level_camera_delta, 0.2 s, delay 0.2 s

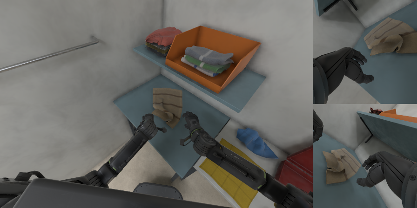R 163 558 335, -4 86 50, -8 -50 86, 36, tips 12 15 104, 18 64 105, 3 64 105, -11 64 102, -23 66 92. L -33 620 358, -1 99 17, 7 17 -98, 42, tips 12 -12 105, 18 -66 105, 3 -67 105, -11 -67 103, -23 -69 92. Base. Head 7 50. Camera 1481, 0 77 64, 100 0 0

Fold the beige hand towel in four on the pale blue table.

R501500500t500500500i500500500m500500500r500500500l500500500 L505501529499515501491t501491499i500503500m500502500r500504500l500504500 E500500
